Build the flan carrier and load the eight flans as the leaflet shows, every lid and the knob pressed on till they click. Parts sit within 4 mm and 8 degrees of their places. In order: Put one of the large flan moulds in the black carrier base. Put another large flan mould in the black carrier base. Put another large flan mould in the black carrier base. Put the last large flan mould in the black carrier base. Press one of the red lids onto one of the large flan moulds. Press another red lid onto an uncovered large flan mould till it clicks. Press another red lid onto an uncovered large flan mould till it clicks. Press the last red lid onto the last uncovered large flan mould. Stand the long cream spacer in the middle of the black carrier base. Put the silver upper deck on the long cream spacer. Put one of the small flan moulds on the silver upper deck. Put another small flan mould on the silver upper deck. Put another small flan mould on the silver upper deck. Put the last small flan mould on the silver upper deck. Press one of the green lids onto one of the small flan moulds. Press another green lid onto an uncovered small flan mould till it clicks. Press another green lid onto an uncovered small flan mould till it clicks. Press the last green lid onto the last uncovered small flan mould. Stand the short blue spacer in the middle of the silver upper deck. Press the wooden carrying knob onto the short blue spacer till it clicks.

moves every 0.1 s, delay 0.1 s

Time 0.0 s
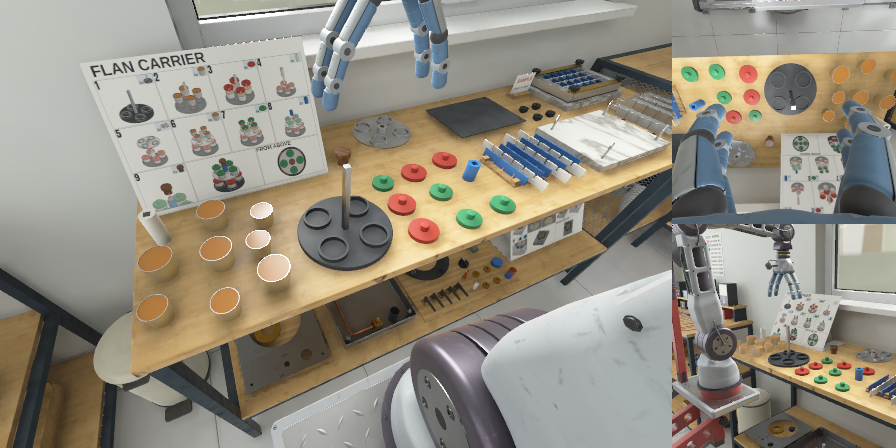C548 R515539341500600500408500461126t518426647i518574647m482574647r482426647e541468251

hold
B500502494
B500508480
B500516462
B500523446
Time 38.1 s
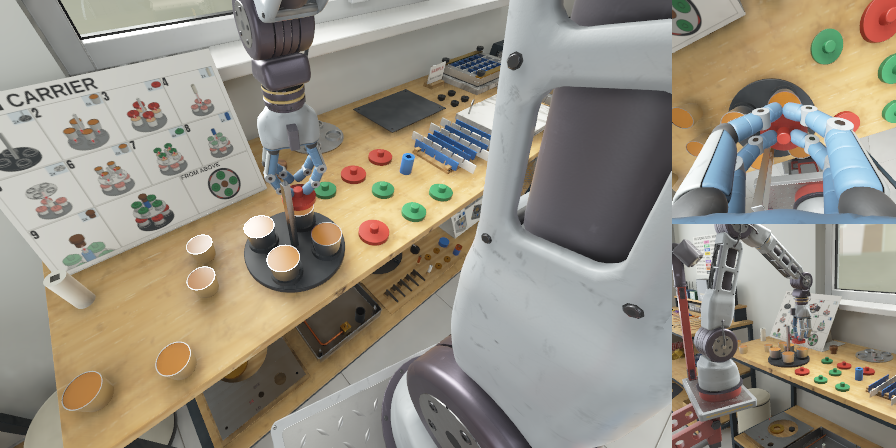C548 R483589353500600500596500528000t519492644i518506644m482514646r482485646e523471287

R498517508
R499515505
R500511502
R500509500
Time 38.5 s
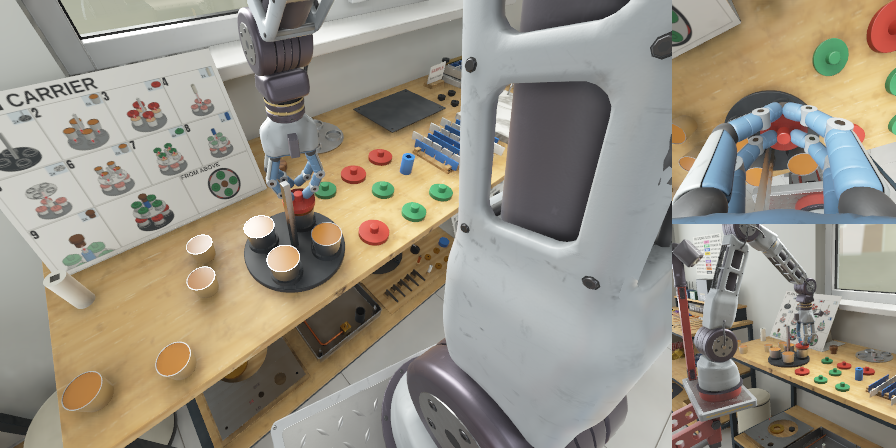C548 R482595356500600500596500528000t519492644i518506644m482514646r482485646e519473293

R500509500
R500509500
R500508500
R500510500
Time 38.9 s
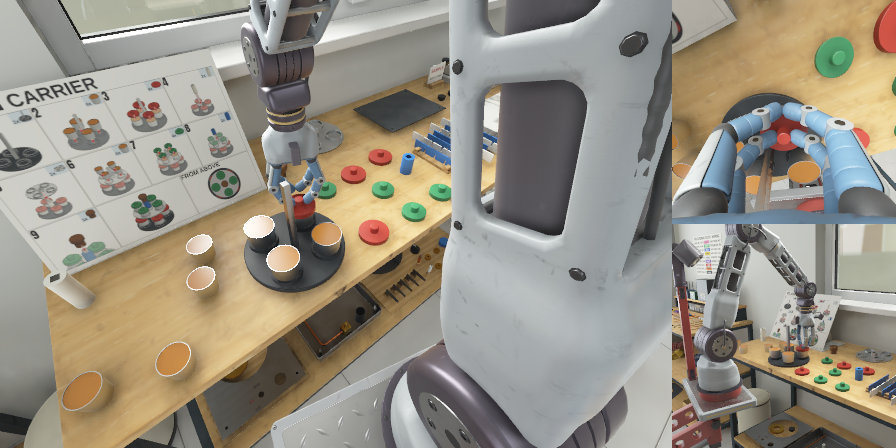C548 R482599357500600500596500528000t519492644i518506644m482514646r482485646e518474295

R500513500
hold
hold
hold
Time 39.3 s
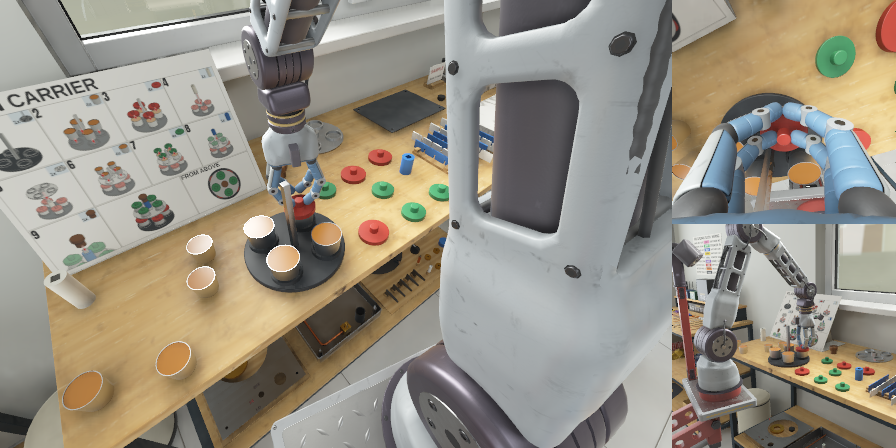C548 R482599357500600500596500528000t519492644i518506644m482514645r482485645e518474296

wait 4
R500506500t500499500i500501500m500492499r500508499
R500501500t500495501i500506501m500497500r500503500
R500498500t500487502i500514503m500506501r500494501
R500495500t500485502i500517503m500511501r500490501
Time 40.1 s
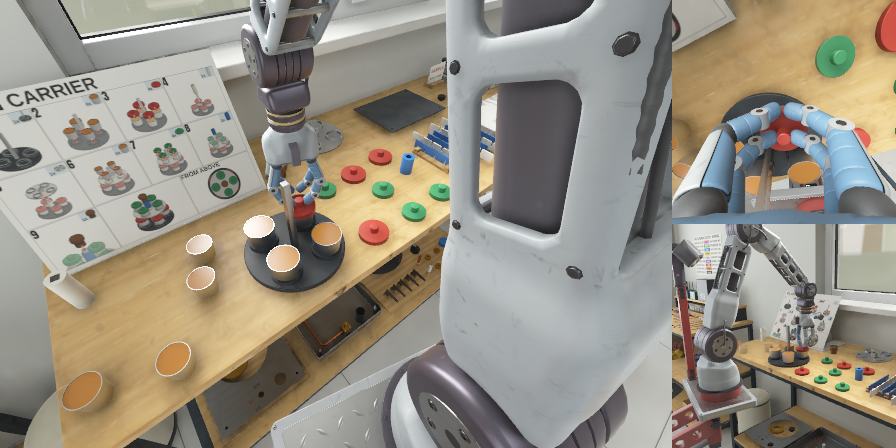C548 R482599356501600499596500528005t519489645i518509644m482515646r482485645e518474295

R500492500t500488501i500514502m500511501r500489501
R500491501r500493501
R501488502m500503500r500497500
R504484506500498500500
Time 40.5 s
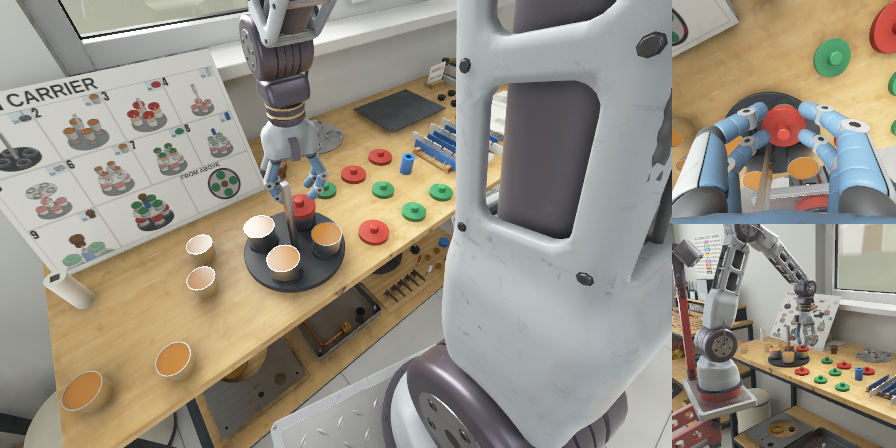C548 R482596357500600500596500528034t519475647i518525647m482525647r482474647e519473294

R512484519500493500500
R520489533499489500500
R527498542499485500500
R530505545500483500500
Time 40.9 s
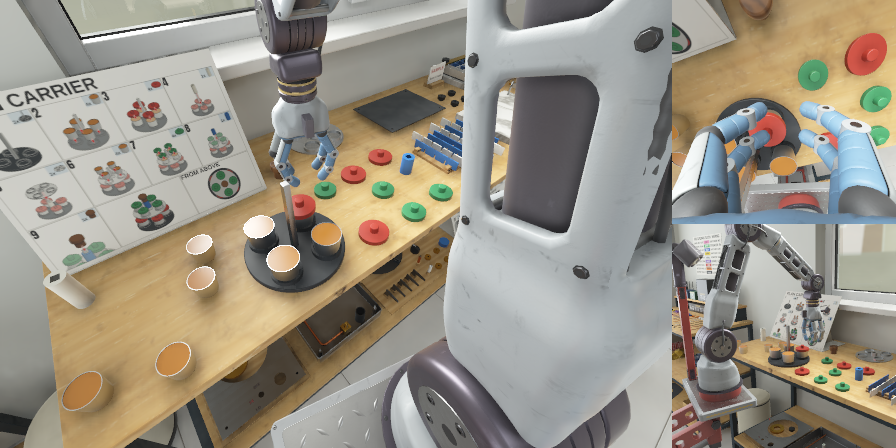C548 R490591368500600499591500541036t519474647i518526647m482526646r482474646e522474298

R531511546500482500500
R531515545501482500500
R530519544501482500500
R529521541501483500500
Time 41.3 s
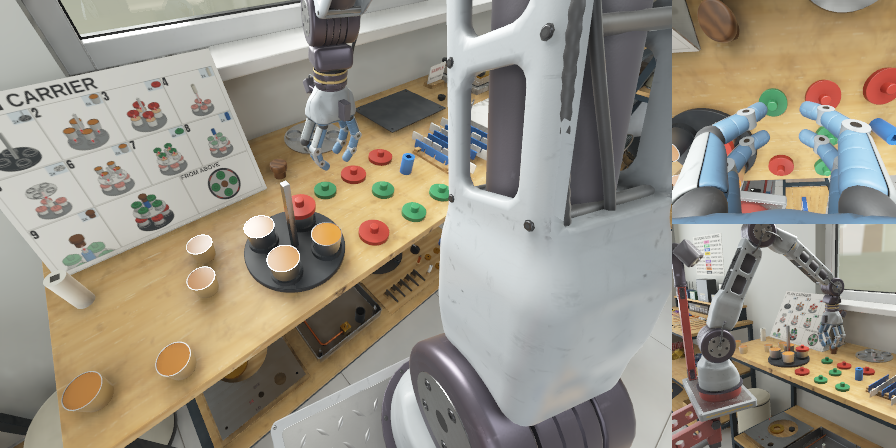C548 R502596386499600500578501563036t519474647i518526647m482526646r482474646e523480312

R522523533500487499500
R515521522500491499500
R507516511
R503509505501498500500
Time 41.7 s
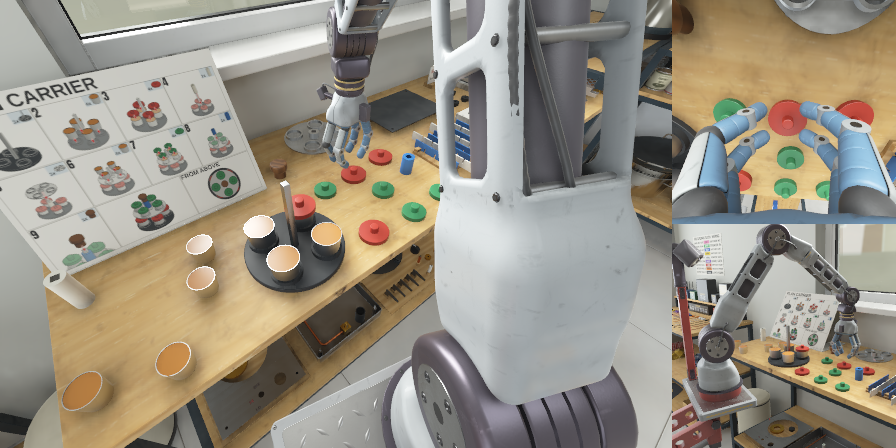C548 R509605396500600499568501573036t519474647i518526647m482526646r482474646e525486322

hold
R500502499
R500501499
hold
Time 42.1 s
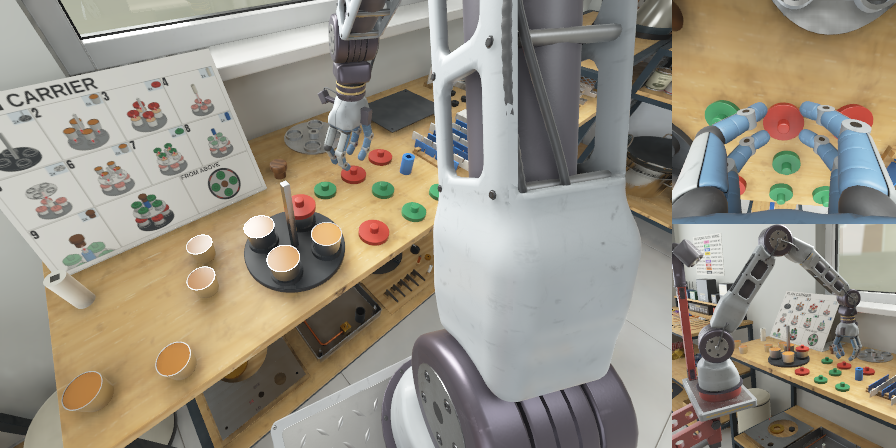C548 R509606396500600500568500574036t519474647i518526647m482526646r482474646e525486322

hold
R500506499t500503500i500496500m500497500r500503500
R500512498500501500500t500507500i500493500m500493500r500506500
R500514498t500510500i500490500m500490500r500509500
R500512499t500511500i500489500m500489500r500511500
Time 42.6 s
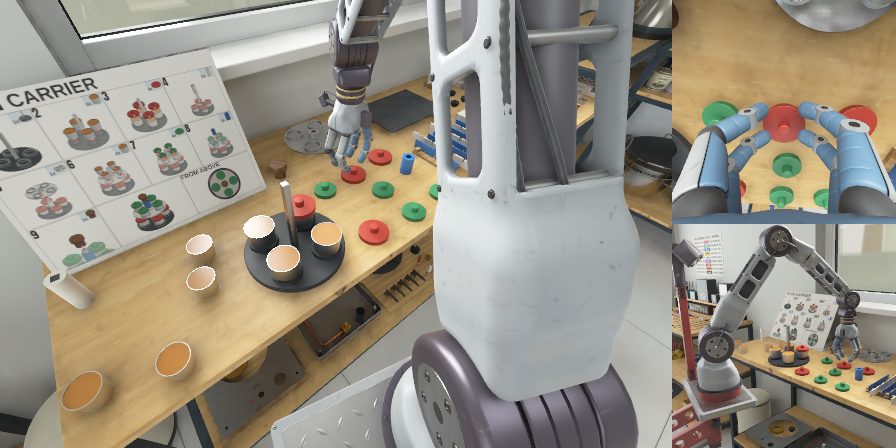C548 R509608396500600500568500573030t519477647i518523647m482523646r482476646e524487323

Rt500501500i500497500m500498500r500502500
R500503500t500505498i500492497m500493498r500507498
Rt500502500i500498500m500499500r500499500
Rt500502499i500497499m500497499r500502499
